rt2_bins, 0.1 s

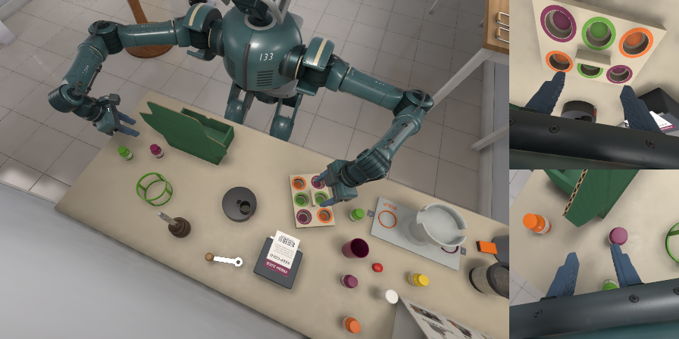R 455 -292 920, -32 31 -90, 67 74 1, 44. L 406 382 895, 16 -30 -94, 89 45 1, 75. Base. Camera 723 274 1612, -38 -15 -91, -40 92 1

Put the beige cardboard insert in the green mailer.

0 132 137 122 130 131 123 154 128 128 128 128 128 128 81 128 128 128
